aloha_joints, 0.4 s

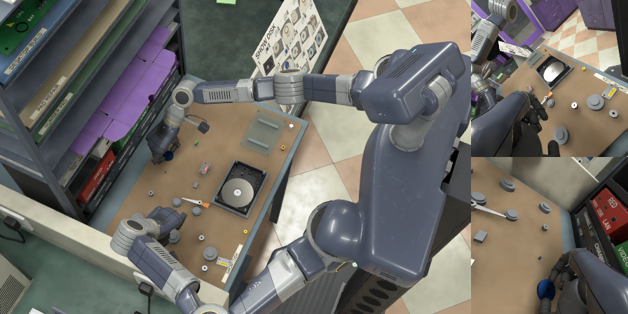R joints 1 61 -54 25 81 -57 -66, 632 -2 888, 0 0 -100, 31 95 0, 17, tips 17 21 107, 18 62 108, 6 43 70, -9 40 62, -21 39 56. L joints 56 78 -99 72 119 -76 -91, 469 247 984, 0 0 -100, 18 98 0, 21, tips 17 -21 107, 17 -72 108, 6 -44 74, -10 -41 66, -22 -39 59. Torso joints 692. Base. Camera 129 654 2359, 18 -45 -88, -90 -42 3
[0.979, 1.358, -1.723, 1.263, 2.071, -1.323, -1.585, 0.22, 0.017, -0.021, 0.107, 0.017, -0.072, 0.108, 0.006, -0.044, 0.074, -0.010, -0.041, 0.066, -0.022, -0.039, 0.059, 0.010, 1.056, -0.948, 0.432, 1.416, -0.988, -1.155, 0.18, 0.017, 0.021, 0.107, 0.018, 0.062, 0.108, 0.006, 0.043, 0.070, -0.009, 0.040, 0.062, -0.021, 0.039, 0.056, 0.692, 0.000, 0.000, 0.000]

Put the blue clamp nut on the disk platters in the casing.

[0.979, 1.358, -1.723, 1.263, 2.071, -1.323, -1.585, 0.22, 0.017, -0.022, 0.107, 0.016, -0.072, 0.108, 0.006, -0.044, 0.074, -0.010, -0.041, 0.066, -0.021, -0.039, 0.059, 0.018, 1.055, -0.952, 0.450, 1.409, -0.993, -1.141, 0.02, 0.017, 0.023, 0.105, 0.019, 0.056, 0.106, 0.006, 0.043, 0.065, -0.010, 0.040, 0.059, -0.021, 0.040, 0.054, 0.692, 0.000, 0.000, 0.000]
